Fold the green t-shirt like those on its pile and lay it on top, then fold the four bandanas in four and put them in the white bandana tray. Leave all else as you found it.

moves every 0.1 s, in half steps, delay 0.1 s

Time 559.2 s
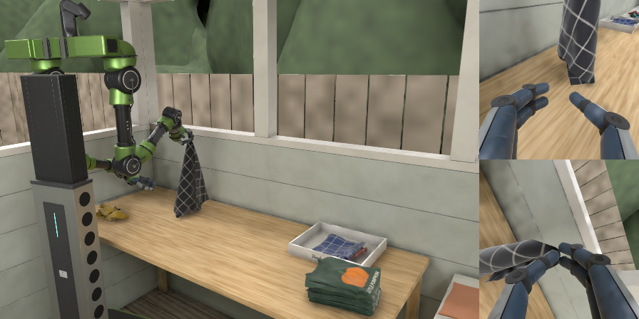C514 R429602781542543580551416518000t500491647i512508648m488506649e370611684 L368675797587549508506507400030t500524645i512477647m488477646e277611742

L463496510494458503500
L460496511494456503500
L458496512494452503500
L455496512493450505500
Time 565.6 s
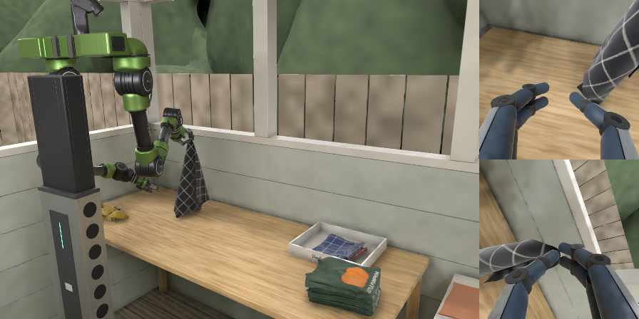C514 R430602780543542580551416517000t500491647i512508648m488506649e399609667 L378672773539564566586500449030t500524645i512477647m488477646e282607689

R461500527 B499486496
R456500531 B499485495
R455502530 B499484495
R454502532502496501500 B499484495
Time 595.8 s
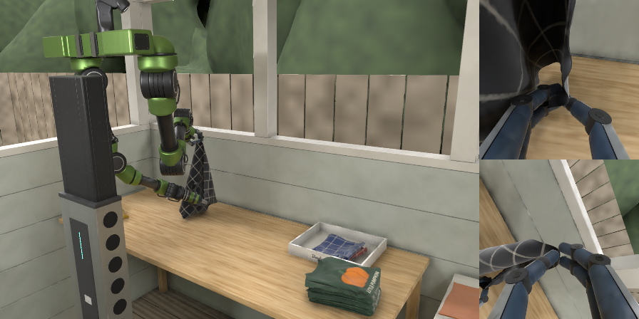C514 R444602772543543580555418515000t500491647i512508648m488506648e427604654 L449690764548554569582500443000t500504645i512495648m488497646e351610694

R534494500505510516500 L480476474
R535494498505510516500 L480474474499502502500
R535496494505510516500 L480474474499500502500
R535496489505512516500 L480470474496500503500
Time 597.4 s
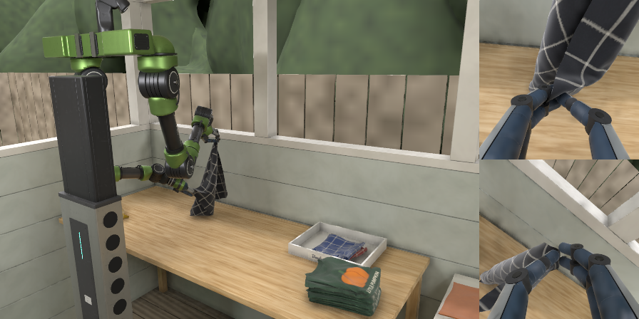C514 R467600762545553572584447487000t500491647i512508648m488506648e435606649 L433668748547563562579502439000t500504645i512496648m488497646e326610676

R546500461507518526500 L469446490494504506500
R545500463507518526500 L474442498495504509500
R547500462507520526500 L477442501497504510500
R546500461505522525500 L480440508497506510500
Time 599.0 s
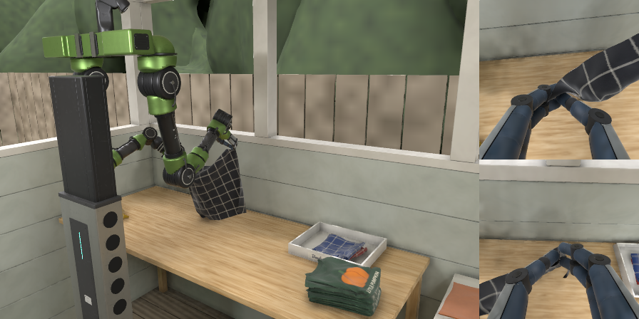C514 R489604731543571556583494444000t500491647i512508648m488506648e436610632 L421630752541575552568513428000t500504645i512496648m488497646e329610675

R506510455501518519500 L501454516500506509500
R504510459501518516500 L503456515500506509500
R501510460501516516500 L505456516500506509500
R500508462501516516500 L507458517500506509500
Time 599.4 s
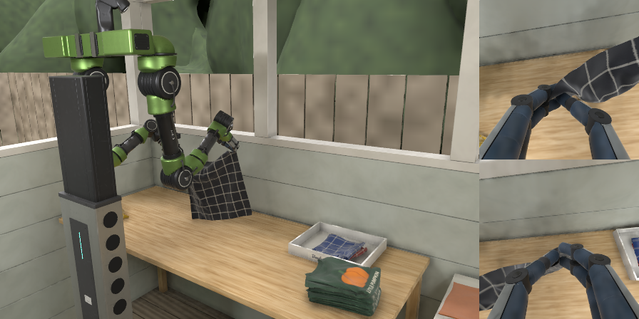C514 R490605725541574553578501437000t500491647i512508648m488506648e435610629 L421624754539577551565515426000t500504645i512496648m488497646e333611679

R497508462501516516500 L508460520498506508500
R497508462501514514500 L508462520499506506500
R496508464500514513500 L509462521499506506500
R494508465500514513500 L510464519499506506500
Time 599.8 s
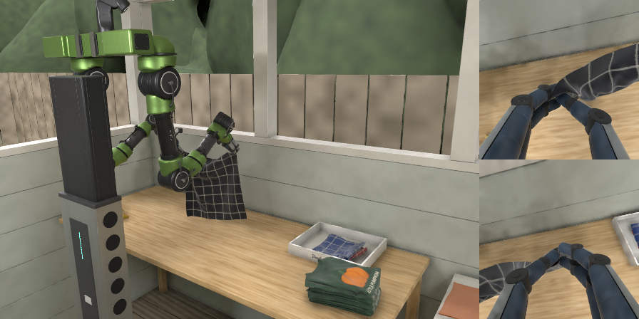C514 R490606719539577550572508431000t500491647i512508648m488506648e433611625 L422618757538579549562517424000t500504645i512496648m488497646e339611686

R494510465500514513500 L510466519499506506500
R493510467500514513500 L511468517499506506500
R492508468501512512500 L509468516499506506500
R492506477 L507476513
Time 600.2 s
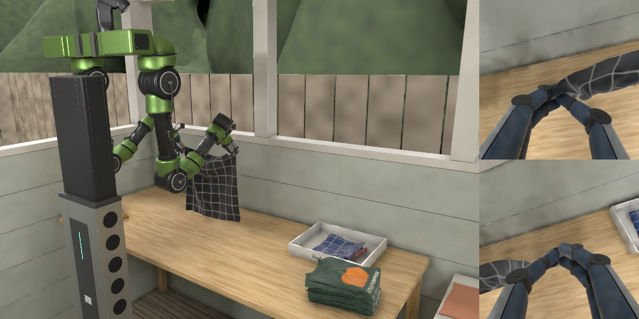C514 R489608714537580547565514426000t500491647i512508648m488506648e430611621 L424612760536580547559519421000t500504645i512496648m488497646e346611694

R494504486
hold
hold
hold
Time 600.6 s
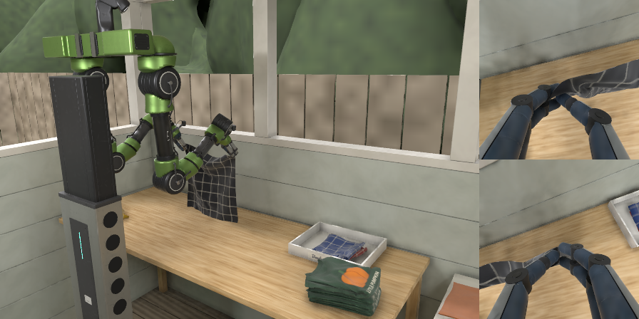C514 R488608712536581546564515425000t500491647i512508648m488506648e428611620 L425610761536581546558520421000t500504645i512496648m488497646e348610696

hold
hold
hold
hold
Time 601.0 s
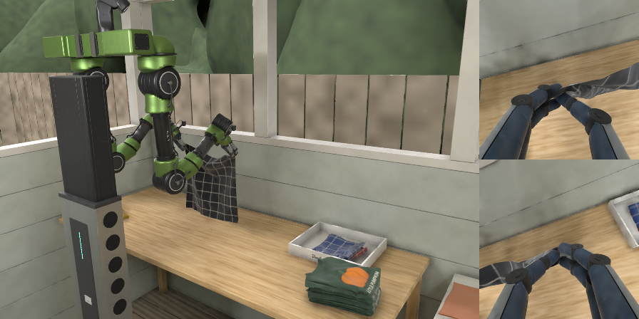C514 R488608712536581546564515425000t500491647i512508648m488506648e428611620 L425610761536581546558520421000t500504645i512496648m488497646e348610696

hold
hold
hold
hold
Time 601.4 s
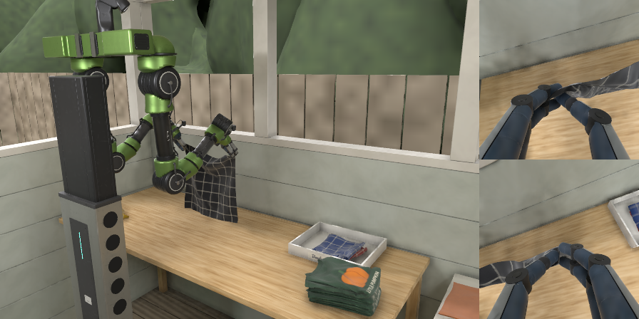C514 R488608712536581546564515425000t500491647i512508648m488506648e428611620 L425610761536581546558520421000t500504645i512496648m488497646e348610696

hold
hold
hold
hold
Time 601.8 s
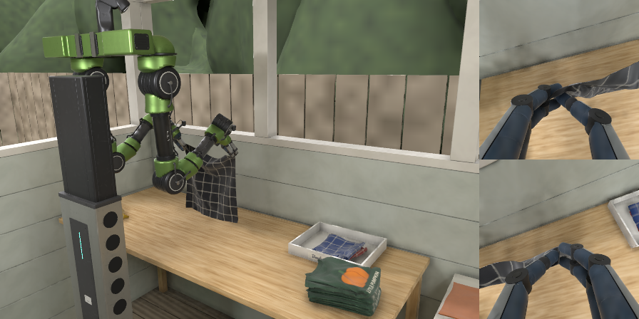C514 R488608712536581546564515425000t500491647i512508648m488506648e428611620 L425610761536581546558520421000t500504645i512496648m488497646e348610696

hold
hold
hold
hold
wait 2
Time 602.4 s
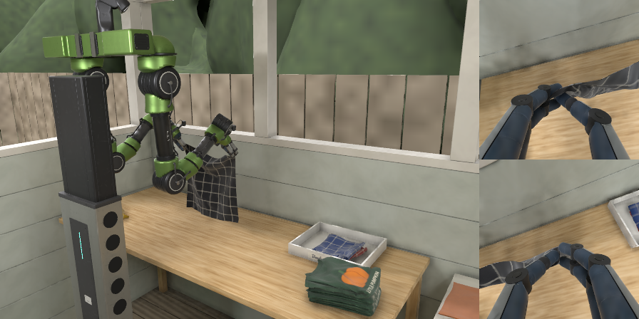C514 R488608712536581546564515425000t500491647i512508648m488506648e428611620 L425610761536581546558520421000t500504645i512496648m488497646e348610696

hold
hold
hold
hold
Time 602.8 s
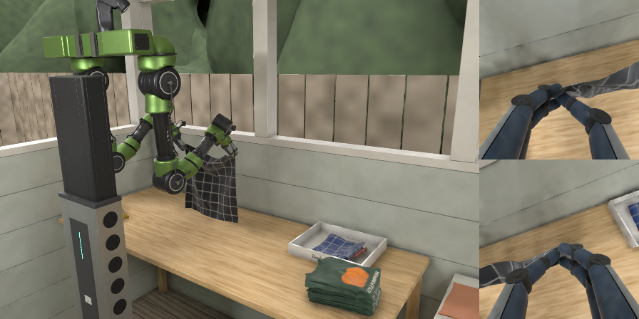C514 R488608712536581546564515425000t500491647i512508648m488506648e428611620 L425610761536581546558520421000t500504645i512496648m488497646e348610696

hold
hold
hold
hold
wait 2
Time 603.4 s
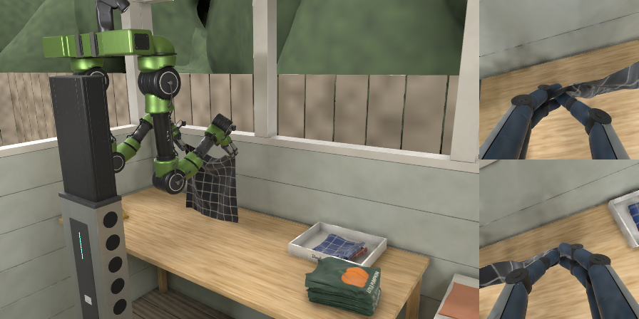C514 R488608712536581546564515425000t500491647i512508648m488506648e428611620 L425610761536581546558520421000t500504645i512496648m488497646e348610696

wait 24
R493508487 L490508488
R487514477502500501500 L482514479503500499500
R482522470503500499500 L476522473
R482524470 L476526473
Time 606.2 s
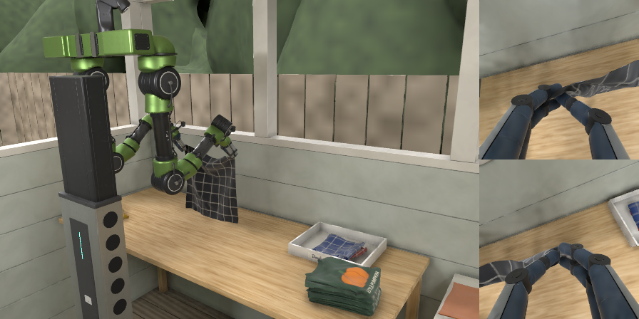C514 R488610710536581547564515425000t500491647i512508648m488506648e427611619 L424611760536581547558520421000t500504645i512496648m488497646e347611695

R487530477 L481530481503500499500
R492534485503502499500 L488534489
R500540496 L496540498
R503546504502504501500 L502544505
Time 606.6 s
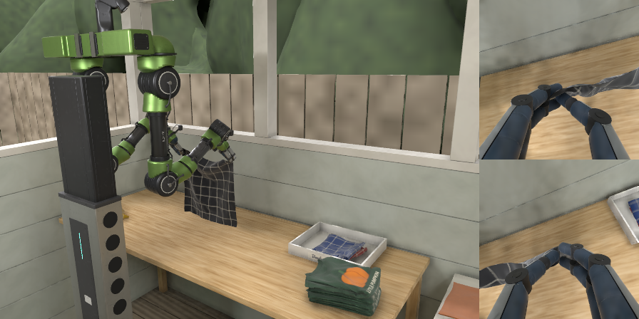C514 R486614707537580548564516425000t500491647i512508648m488506648e422611614 L421615757536580548558521421000t500504645i512496648m488497646e342611689

R510546512 L508546511501500498500
R513544518502504501500 L514544516
R520540526504504502500 L521540525
R523538533506504501500 L525538534501500498500
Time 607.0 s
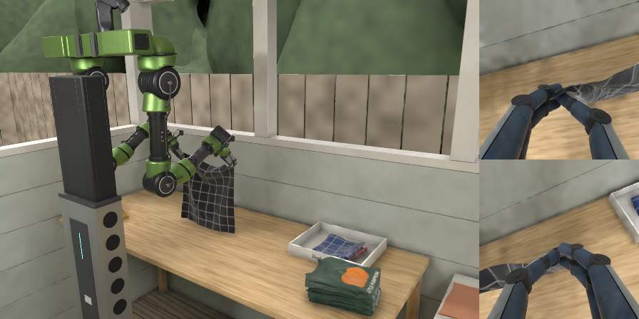C514 R487621709537580548562517424000t500491647i512508648m488506648e421611612 L422622759537580548558521421000t500504645i512496648m488497646e340611687

R528538537506504501500 L528538537503500499500
R531538539504504502500 L530538541
R533538540504504502500 L530538541
R532538542504506502500 L532538542501500498500
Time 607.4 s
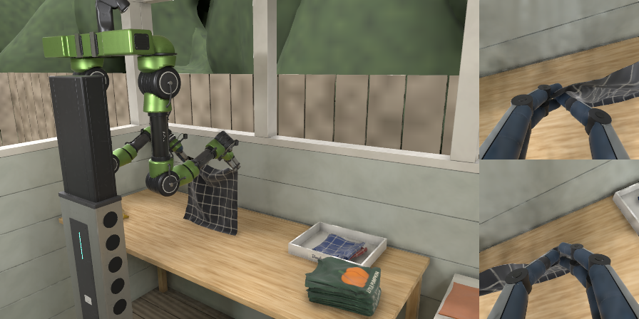C514 R492627715537579549560519423000t500491647i512508648m488506648e423611615 L427628765537579549558521421000t500504645i512496648m488497646e343611690

R532540542 L532540542
R534540543504504502500 L534540543
R534542543504504502500 L532542542503502499500
R532544542504504502500 L532544542
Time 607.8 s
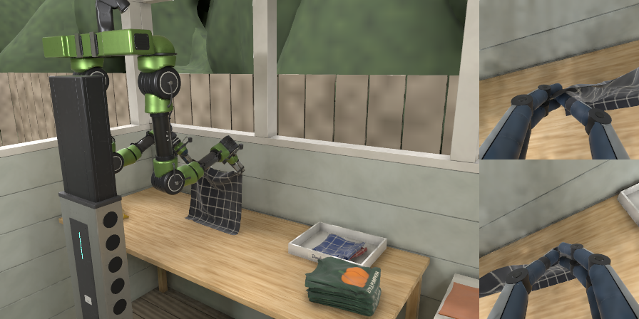C514 R497633722538579549558521422000t500491647i512508648m488506648e427611619 L432634772537579549558521421000t500504645i512496648m488497646e347611695

R530546541 L531546539
R530546538504504500500 L530546538503502499500
R529546536504504500500 L528546537
R527546535504504500500 L527546535503502499500
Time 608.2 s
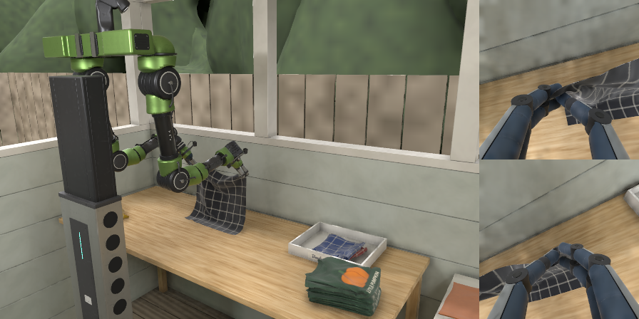C514 R502640728538578549557523421000t500491647i512508648m488506648e432611624 L437641778538578549557522421000t500504645i512496648m488497646e350610699

R525546534504504500500 L525546534503502499500
R524544531504506502500 L524546531
R522544527504506502500 L521544529504502500500
R520544526504506502500 L520544526
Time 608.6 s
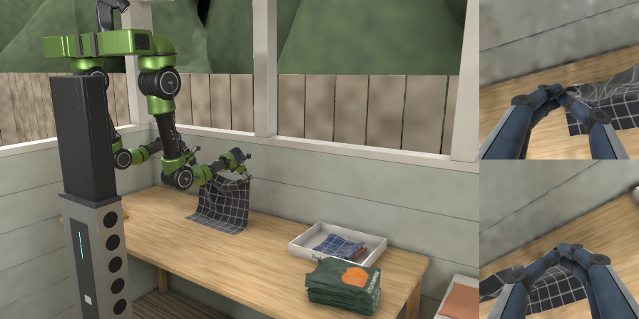C514 R506647734539577550554525420000t500491647i512508648m488506648e435610628 L442648784539578550557523421000t500504645i512496648m488497646e354608704

R517542523504504502500 L517542523
R515542519504504502500 L515542519
R512540515504504502500 L512540515
R511540513504504502500 L509540514
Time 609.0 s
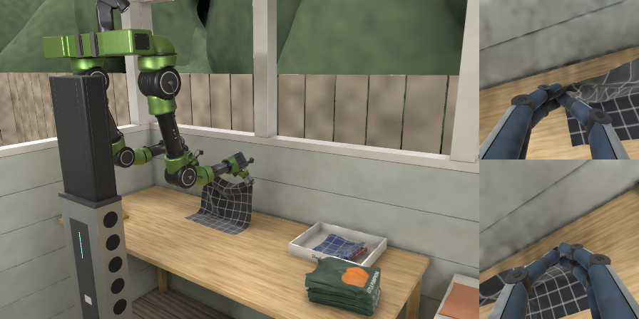C514 R509653738539577550552527419000t500491647i512508648m488506648e438610631 L444655788539577551556524421000t500504645i512496648m488497646e357607707

R510538512504504502500 L508538511
R508538511504504502500 L506538510
R507538508504506502500 L507538508
R503536506 L505536507
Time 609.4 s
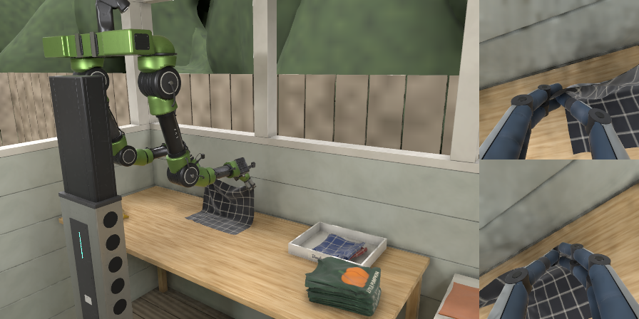C514 R511660740539577551550529418000t500491647i512508648m488506648e441609634 L446662790539577551556524421000t500504645i512496648m488497646e359606710

R503526504502504501500 L503526504
hold
hold
hold
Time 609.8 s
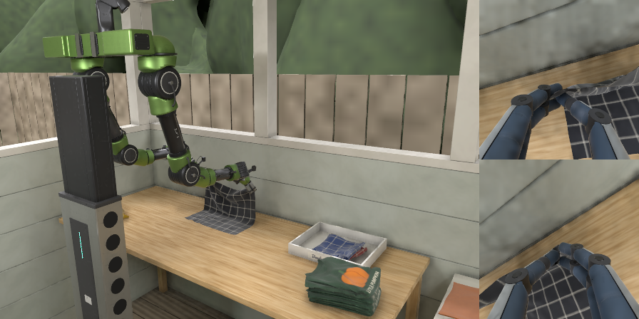C514 R512663741540576551548530417000t500491647i512508648m488506648e441608635 L447665791539577551556524421000t500504645i512496648m488497646e360605711

hold
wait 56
R499508497503500504500 L498512499501500498500
R497514496505498507500 L498522499504500497500
R497522494506498510500 L496532498
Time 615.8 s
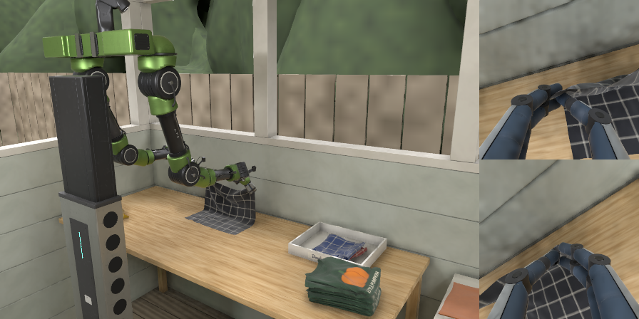C514 R512664741539577551548530418000t500491647i512508648m488506648e442608635 L447665791539577551556524421000t500504645i512496648m488497646e360605711

R497524494507498513500 L496536498504500497500
R495528493507498513500 L496538495
R494530490509498514500 L494540494504500497500
R490532488508496515500 L493540492
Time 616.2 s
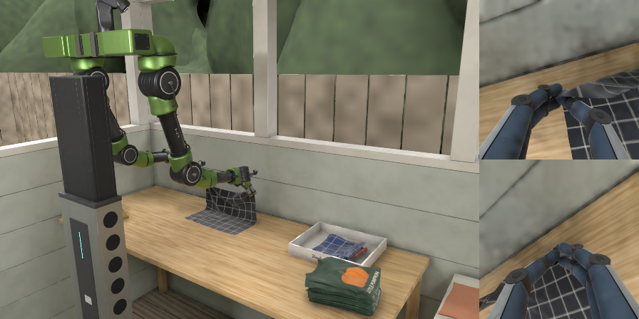C514 R511668740534577554547536419000t500491647i512508648m488506648e443608635 L446671790540575552556525421000t500504645i512496648m488497646e360605711

R490534485509496516500 L491542491504500497500
R489536483509498516500 L490542488504502497500
R486538479508498515500 L486544484504502497500
R484542475507500517500 L483544477503502495500
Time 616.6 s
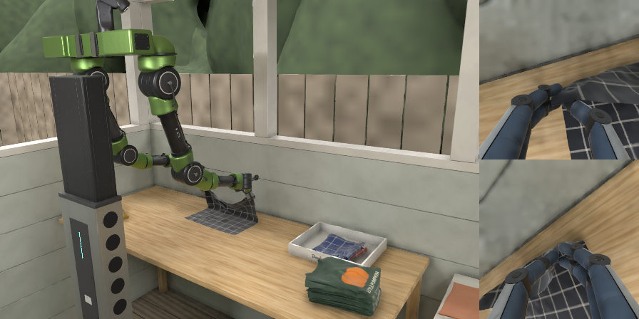C514 R509673738526577558545544422000t500491647i512508648m488506648e444608636 L445677789541574553556525421000t500504645i512496648m488497646e360606710

R479544471505500516500 L478544473
R476548465504500518500 L476544469503502495500
R471550460504500518500 L471544464
R470552455506502519500 L470546459504502497500
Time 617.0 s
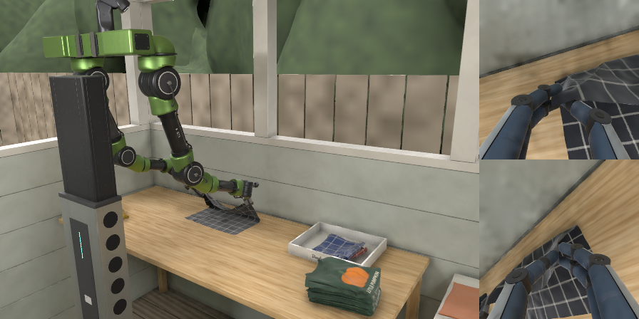C514 R506681733518577561540551424000t500491647i512508648m488506648e445608635 L442685785543572554556525421000t500504645i512496648m488497646e357607707

R466552453506502519500 L468544458505502496500
R466550453506502519500 L468544458
R466548453504500518500 L470540459505500496500
R467546455504500518500 L470540462504502497500
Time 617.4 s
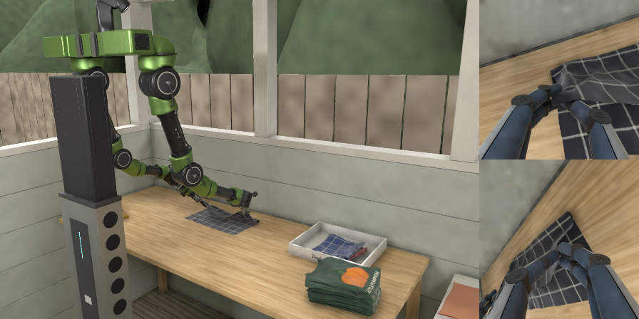C514 R501689726511577563534557425000t500491647i512508648m488506648e444608633 L437691779545570555556526421000t500504645i512496648m488497646e353609703

R469544456502500517500 L474536464502502496500
R471542460501500519500 L473536465502502496500
R474538464501500519500 L477532467502502496500
R476536465500500518500 L476530469
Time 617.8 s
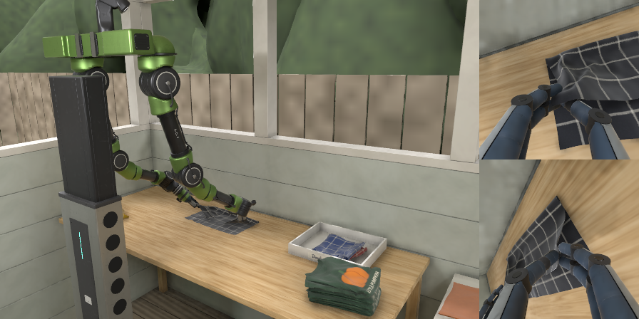C514 R496695720503577564528561426000t500491647i512508648m488506648e445608632 L433697773547569555556526421000t500504645i512496648m488497646e350610699

R477534467501500516500 L477528470502502496500
R478530468499500515500 L479526471
R479528471500502513500 L480524474
R481526472500500513500 L480522474501502498500
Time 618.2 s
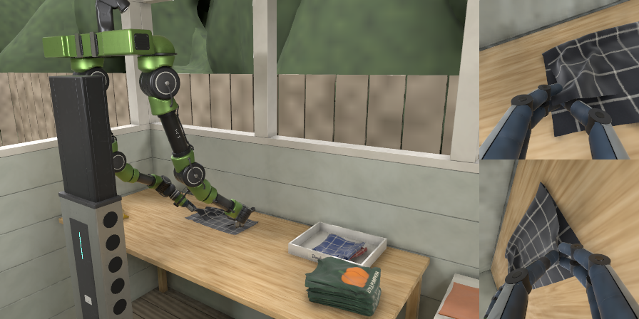C514 R493699715498577564523563425000t500491647i512508648m488506648e447608632 L431700770548568556556526421000t500504645i512496648m488497646e349610698

R482524475501500512500 L484520475
R487516482500500509500 L487514482
R490510488
L496504495501500498500
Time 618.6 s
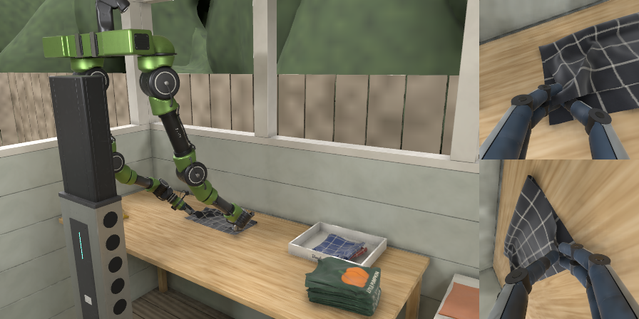C514 R491703712493577564519564426000t500491647i512508648m488506648e449607632 L428703766549567555555525420000t500504645i512496648m488497646e347610696

hold
hold
hold
hold
hold
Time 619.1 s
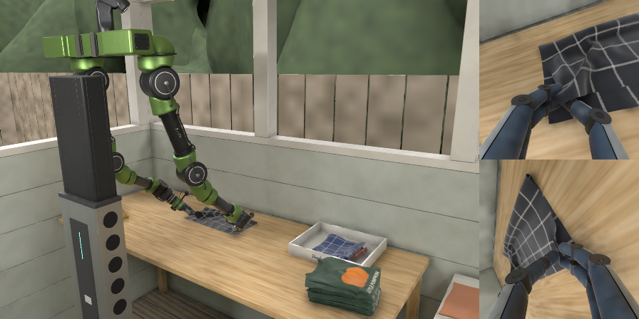C514 R490703712493577564519564425000t500491647i512508648m488506648e449607632 L428704766549567556555525421000t500504645i512496648m488497646e347610695

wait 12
R503490504502500496500 L500488504
R508478511501500494500 L502478513501500503500
R511466517500500491500 L503466520
R516458522500500491500 L505458525501498503500
R520452526501500489500 L507454529501498503500
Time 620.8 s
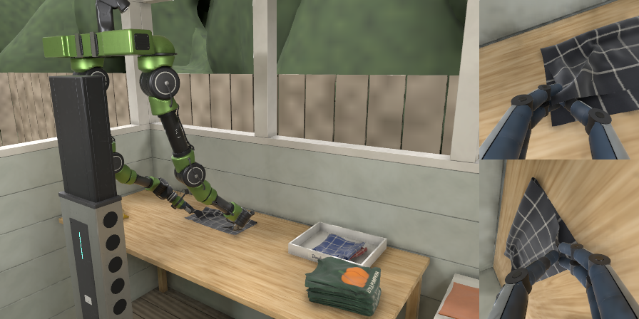C514 R492700713495577564521563425000t500491647i512508648m488506648e446608631 L429700768549567556555526421000t500504645i512496648m488497646e346611695

R523448530501500489500 L510450532500498504500
R525444534502500488500 L515448535500498504500
R526444536502500488500 L520446540500498504500
R528446537501500489500 L521446541498498504500
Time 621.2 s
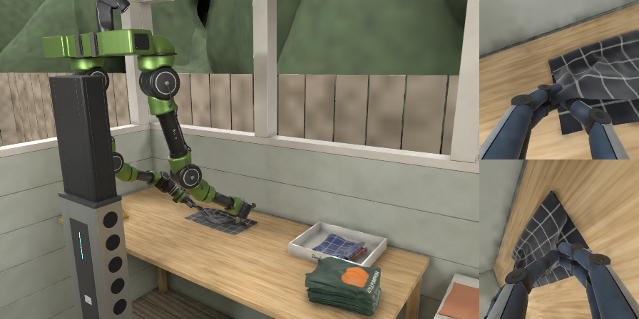C514 R495693717499577564524562426000t500491647i512508648m488506648e443609630 L430694772547568556555527421000t500504645i512496648m488497646e346610695

R530448538501500489500 L524450540498498504500
R530452538500500491500 L525454538498498504500
R526458536500500491500 L524460535498498504500
R523464533500500491500 L523466533
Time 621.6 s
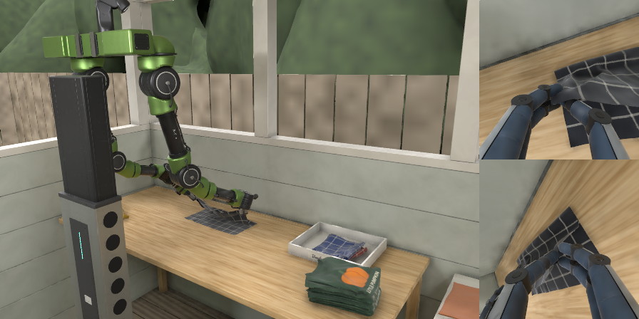C514 R500685723503577564528561426000t500491647i512508648m488506648e443609630 L434686779545570556556527421000t500504645i512496648m488497646e349610698

R521468529 L521470529499498502500
R515478519500500496500 L514480521
hold
R500500500 L500498500
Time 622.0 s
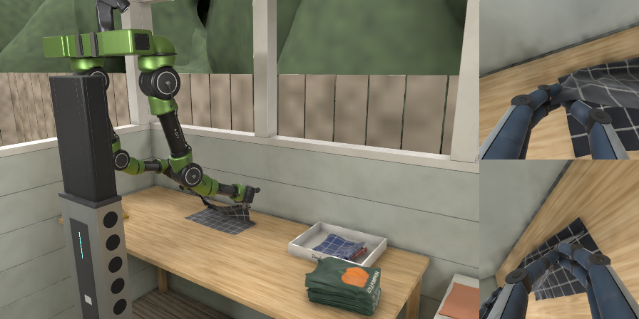C514 R503679728506576564530560426000t500491647i512508648m488506648e445608632 L437681784544570556556528422000t500504645i512496648m488497646e352609702

R495506493 L495506493
R490516485501500503500 L490516485501500498500
R484526478500500504500 L483526480
R479536471500500509500 L477536474502502496500
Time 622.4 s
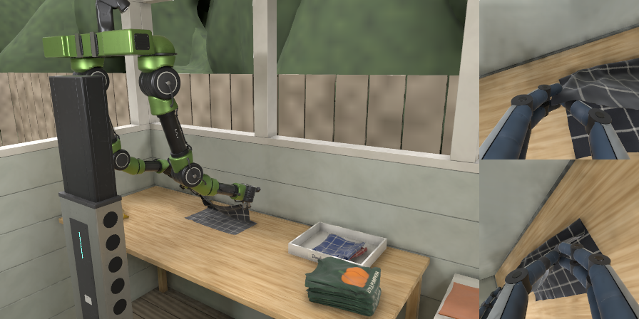C514 R503680728506577564530560426000t500491647i512508648m488506648e445608632 L437681783543571556556528422000t500504645i512496648m488497646e352609702

R475544466500500509500 L473542470
R471552460501500512500 L470548463503504495500
R469556456501500512500 L465554459
R467560455500500513500 L464556456503504495500
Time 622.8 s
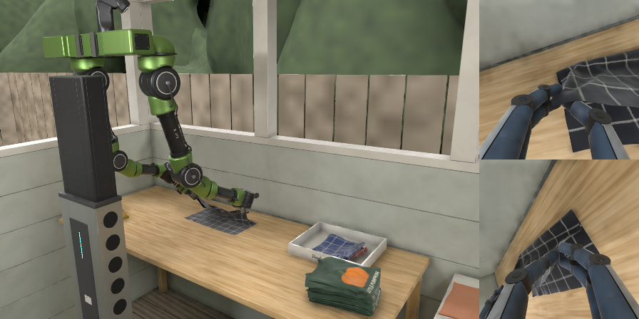C514 R500686724502577564527561426000t500491647i512508648m488506648e444609631 L434687779545569556556527421000t500504645i512496648m488497646e349610699

R467560455500500513500 L464558456
R467558455500500513500 L466556457500502496500
R470554459499502511500 L469552461
R472548463500500509500 L471546464
